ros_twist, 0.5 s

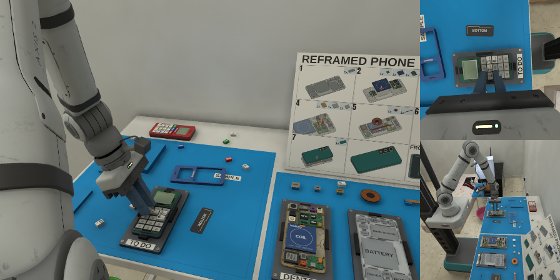R 426 134 37, 1 -38 -93, -100 -2 0, 16. Camera 0 -168 518, 80 27 -54, 29 -96 -6

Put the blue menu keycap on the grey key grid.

twist: {linear: {x: 0.157, y: 0.011, z: 0.043}, angular: {x: 0.18, y: 0.06, z: 0.19}}
gripper: {position: 0.022}
